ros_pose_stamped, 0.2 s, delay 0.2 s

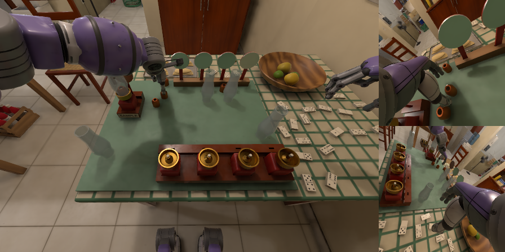R 435 -419 222, 0 1 -100, 58 81 0, 69, tips 15 4 124, 24 89 125, 6 89 125, -10 40 66. L 669 121 77, 0 0 -100, -96 -26 0, 67, tips 15 -6 124, 24 -88 125, 6 -87 125, -10 -40 66. Base. Head 0 56. Camera 175 0 482, 56 0 -83, 0 -100 0
right_pose: {position: {x: 0.4352, y: -0.4189, z: 0.2225}, orientation: {x: -0.304, y: -0.953, z: -0.003, w: 0.003}}
right_gripper: {position: 0.0693}
right_thumb: {thumb_x: 0.0148, thumb_y: 0.0044, thumb_z: 0.1243}
right_index: {index_x: 0.0237, index_y: 0.0888, index_z: 0.1252}
right_middle: {middle_x: 0.0064, middle_y: 0.0888, middle_z: 0.1254}
right_ring: {ring_x: -0.0098, ring_y: 0.0401, ring_z: 0.0659}
left_pose: {position: {x: 0.6689, y: 0.1205, z: 0.0767}, orientation: {x: 0.795, y: -0.606, z: -0.002, w: 0.000}}
left_gripper: {position: 0.0665}
left_thumb: {thumb_x: 0.0154, thumb_y: -0.0060, thumb_z: 0.1245}
left_index: {index_x: 0.0237, index_y: -0.0877, index_z: 0.1255}
left_middle: {middle_x: 0.0064, middle_y: -0.0874, middle_z: 0.1249}
left_ring: {ring_x: -0.0098, ring_y: -0.0404, ring_z: 0.0662}
base: {forward: 0.0000, left: 0.0000, turn_left: 0.000}
head: {pan: -0.001, tilt: 0.970}

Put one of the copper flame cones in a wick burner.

right_pose: {position: {x: 0.4349, y: -0.4188, z: 0.2226}, orientation: {x: -0.304, y: -0.953, z: -0.003, w: 0.003}}
right_gripper: {position: 0.0692}
right_thumb: {thumb_x: 0.0151, thumb_y: 0.0041, thumb_z: 0.1244}
right_middle: {middle_x: 0.0063, middle_y: 0.0896, middle_z: 0.1256}
right_ring: {ring_x: -0.0098, ring_y: 0.0401, ring_z: 0.0661}
left_pose: {position: {x: 0.6686, y: 0.1204, z: 0.0690}, orientation: {x: 0.795, y: -0.607, z: -0.001, w: -0.002}}
left_gripper: {position: 0.0668}
left_thumb: {thumb_x: 0.0155, thumb_y: -0.0057, thumb_z: 0.1245}
left_index: {index_x: 0.0237, index_y: -0.0875, index_z: 0.1254}
left_middle: {middle_x: 0.0064, middle_y: -0.0869, middle_z: 0.1249}
left_ring: {ring_x: -0.0098, ring_y: -0.0396, ring_z: 0.0656}
base: {forward: -0.0001, left: 0.0000, turn_left: 0.000}
head: {pan: -0.002, tilt: 0.968}
